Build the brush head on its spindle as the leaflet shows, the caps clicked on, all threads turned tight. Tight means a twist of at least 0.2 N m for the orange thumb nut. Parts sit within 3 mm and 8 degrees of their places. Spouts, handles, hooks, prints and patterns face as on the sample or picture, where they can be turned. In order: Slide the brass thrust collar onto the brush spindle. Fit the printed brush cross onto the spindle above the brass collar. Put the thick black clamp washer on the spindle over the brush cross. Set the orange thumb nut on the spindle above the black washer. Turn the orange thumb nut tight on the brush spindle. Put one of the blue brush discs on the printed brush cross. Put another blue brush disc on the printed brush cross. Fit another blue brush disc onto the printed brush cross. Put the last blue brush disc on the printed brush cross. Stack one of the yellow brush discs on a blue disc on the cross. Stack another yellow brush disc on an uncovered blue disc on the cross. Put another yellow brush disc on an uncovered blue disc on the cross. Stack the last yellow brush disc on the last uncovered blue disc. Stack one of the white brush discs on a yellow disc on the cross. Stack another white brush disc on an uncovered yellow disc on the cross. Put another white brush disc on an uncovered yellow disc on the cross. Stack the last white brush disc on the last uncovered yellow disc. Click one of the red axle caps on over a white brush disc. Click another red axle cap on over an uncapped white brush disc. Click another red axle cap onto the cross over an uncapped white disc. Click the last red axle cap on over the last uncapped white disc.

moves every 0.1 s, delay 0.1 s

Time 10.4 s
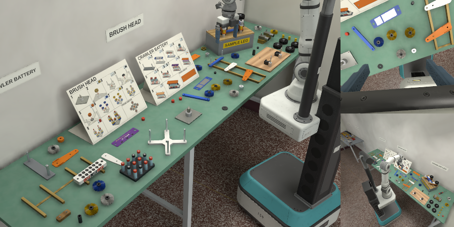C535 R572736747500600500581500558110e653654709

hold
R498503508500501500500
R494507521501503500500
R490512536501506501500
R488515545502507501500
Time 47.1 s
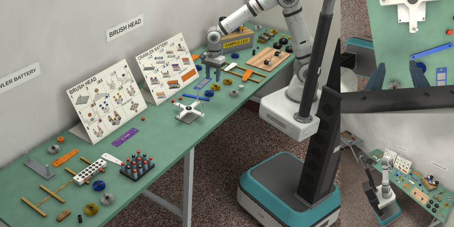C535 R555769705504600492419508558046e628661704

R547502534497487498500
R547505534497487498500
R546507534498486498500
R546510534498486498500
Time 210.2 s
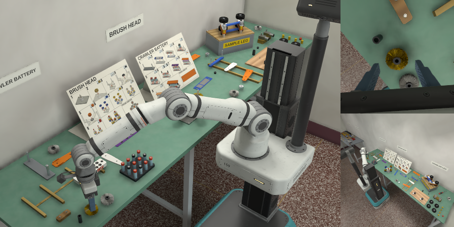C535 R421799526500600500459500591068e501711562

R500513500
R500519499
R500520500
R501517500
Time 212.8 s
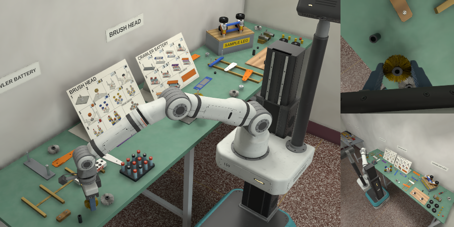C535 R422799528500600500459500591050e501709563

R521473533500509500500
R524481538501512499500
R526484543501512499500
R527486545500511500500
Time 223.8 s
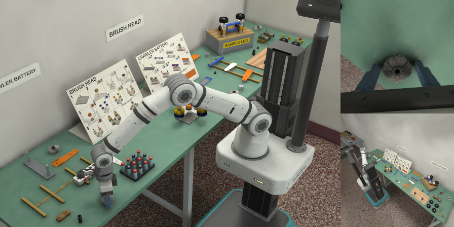C535 R435810539500600500477500597068e505699567

hold
hold
hold
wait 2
R501483500
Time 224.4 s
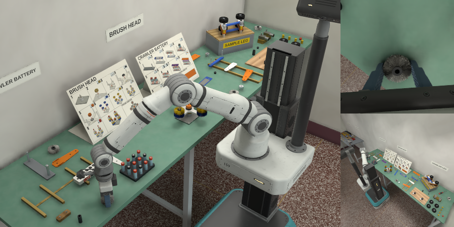C535 R435810539500600500477500597050e505699567

R500466500
R500450500
R501445502
R505444508
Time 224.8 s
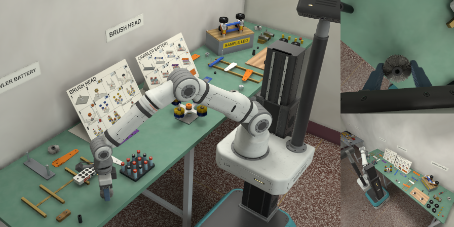C535 R435798539500600500477500597050e509694569

R510447516500501500500
R515460527500503500500
R520473536500506499500
R524487543500510499500
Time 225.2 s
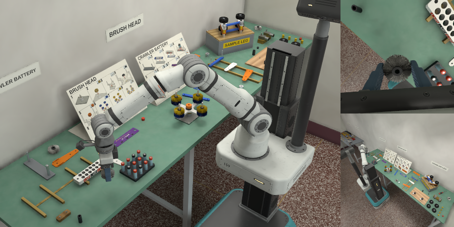C535 R438778545499600500479500598050e518682574

R525495545500512500500
R526499547500512500500
R528500549500512500500
R529500551501511499500
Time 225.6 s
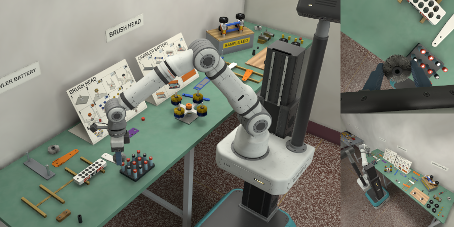C535 R449774563499600499494501600050e527672584

R529499551501510499500
R528499551500510500500
R528500551500511500500
R529500551501511500500
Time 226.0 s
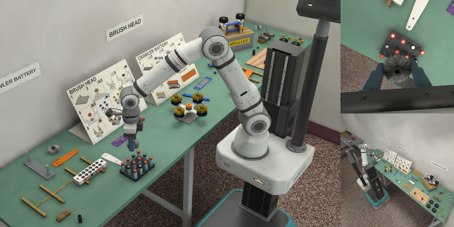C535 R461775583500600499509501600050e537665593

R528500551501510500500
R529499551500510500500
R529499551500510499500
R528500551501510499500
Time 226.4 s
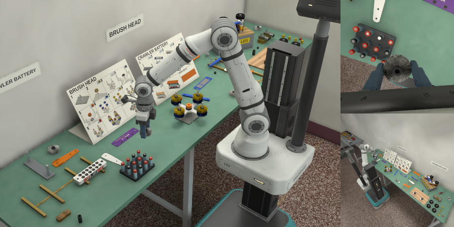C535 R473775604499600499524501597050e546660600

R528500551501510500500
R528500551501511500500
R529499551501511499500
R528500551501510499500
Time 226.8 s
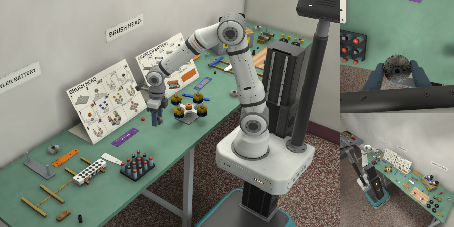C535 R485775624499600499538501593050e554658606

R528500551500510500500
R528500552500510500500
R528499552501511500500
R528499551501511499500
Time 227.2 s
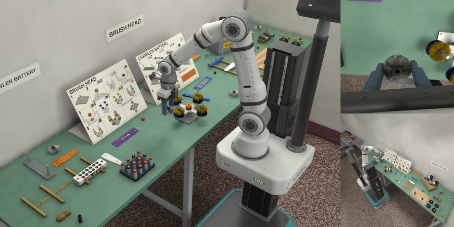C535 R497775645499600499551501586050e559657612

R527501549501510499500
R520507537501507500500
R511512523501504500500
R504510510
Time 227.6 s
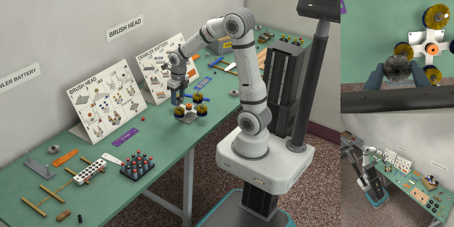C535 R508776664499600500562501578050e561658618

hold
R500500500500500500500
hold
R499501500
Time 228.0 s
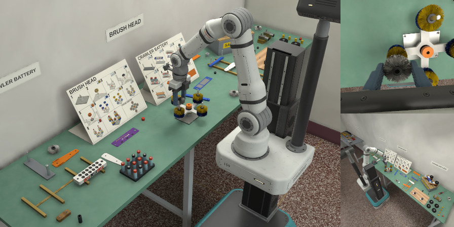C535 R509778666500600500563500577050e560658620

R499504500
R500508500
R500509500
R500507500
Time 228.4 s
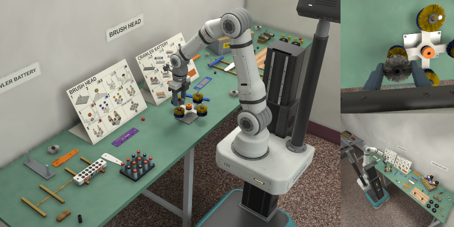C535 R509780666500600500563500577050e559659621

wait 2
R500500500
hold
R500501500
R500507500
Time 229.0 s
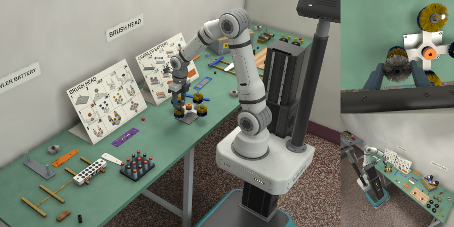C535 R509782666500600500563500577050e558659622

R500514500
R500516500
R499512500
R500506499
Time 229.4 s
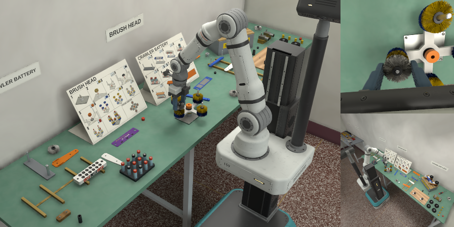C535 R509786666500600500563500577050e556661624

hold
hold
hold
R499500500500500500513
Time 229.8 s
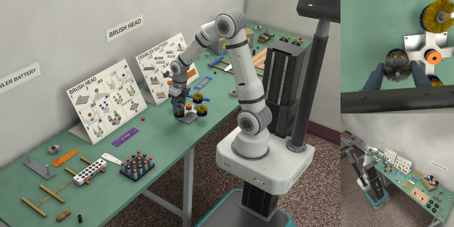C535 R509788666500600500563500577050e555661624

hold
hold
hold
hold
hold
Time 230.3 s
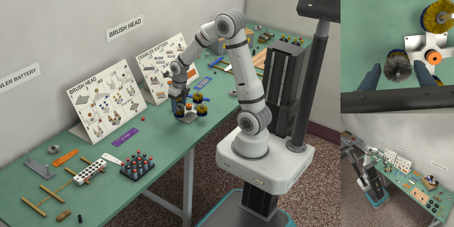C535 R508788666500600500563500577063e555661625

R500497500
R500484500
R497469501500500500505
R486459503
R473460506499499500500
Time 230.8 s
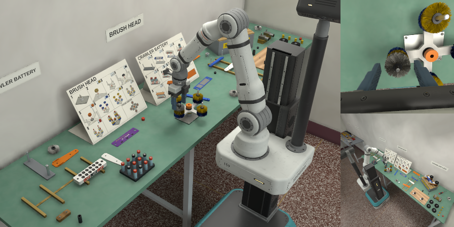C535 R508782666500600500563500577063e558659622

R459473508
R452491510500498499500
R452513510
R457529509500498500500
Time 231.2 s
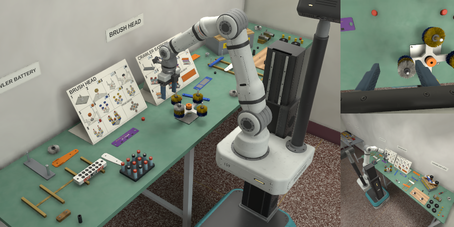C535 R494770669500600500562500578068e554661622

R467533507
R476527505500499501500
R487515503
hold
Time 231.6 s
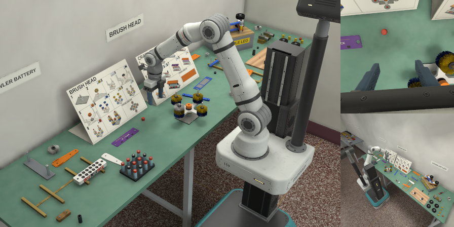C535 R479782673500600500561500579068e540669630

R500501500
hold
R500500500
B504500500
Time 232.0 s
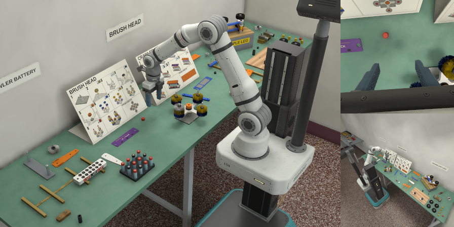C535 R478783673500600500561500580068e539670630

B512500501
B520500501
B528500502
B536500502
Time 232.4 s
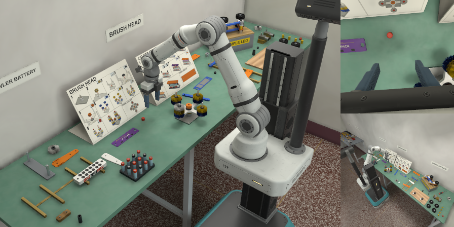C535 R475783670500600500561500580068e536670627

B543500503
B549500504
B554501505
B558501506
